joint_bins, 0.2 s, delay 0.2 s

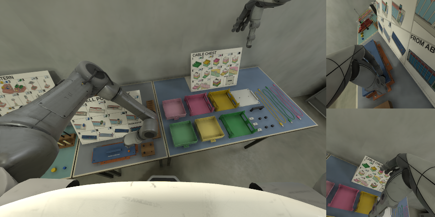R joints 69 72 -35 99 -107 89 -141, 629 -295 554, 0 0 -100, 100 0 0, 104, tips 9 -10 133, 25 112 135, 6 113 135, -11 113 131. L joints 73 22 -123 91 -101 80 14, 382 193 33, 0 8 -100, 20 -98 -8, 0, tips 18 -40 121, 20 -61 123, 7 -48 72, -11 -45 64. Torso joints 877. Base. Camera 127 -1 785, 57 1 -82, 1 -100 0

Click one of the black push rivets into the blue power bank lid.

128 128 128 128 128 128 128 255 128 128 128 128 128 128 128 128 128 128 128 128 128 128 128 128 128 128 128 0 128 128 128 128 128 128 128 128 129 128 128 128 128 128 128 128
